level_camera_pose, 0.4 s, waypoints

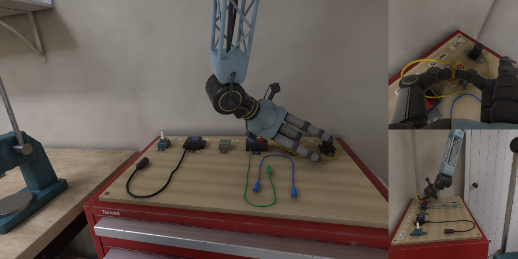R 264 270 652, 72 60 35, 44 0 -90, 4, tips 0 -15 156, 30 109 170, 0 12 158, -30 109 169. Camera 315, -3 33 95, 100 9 0
R566568413572560535544500410004t500500500i500500500m500500500r500500500

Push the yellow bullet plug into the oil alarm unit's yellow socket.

R566571413571561535544500410000t500517489i500496502m500471481r500492505
